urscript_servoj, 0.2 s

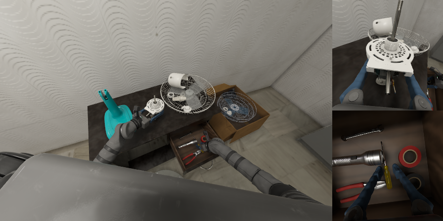R joints 13 34 -55 77 44 -48 -159, 434 -218 18, 29 18 -94, 53 -85 0, 32. L joints -15 20 -12 119 -153 31 -27, 508 145 353, 85 -45 -28, -47 -88 -1, 75. Camera 92 12 942, 57 9 -81, 16 -99 0
servoj([0.2346, 0.5875, -0.9629, 1.3482, 0.7683, -0.8413, -2.7759]) # right
rq_move(190) # right
servoj([-0.2610, 0.3528, -0.2022, 2.0773, -2.6756, 0.5396, -0.4771]) # left
rq_move(101) # left

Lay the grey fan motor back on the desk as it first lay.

servoj([0.2273, 0.6062, -0.9574, 1.3880, 0.7699, -0.8635, -2.7559]) # right
servoj([-0.2606, 0.3494, -0.1947, 2.0971, -2.6912, 0.5649, -0.4730]) # left
rq_move(121) # left
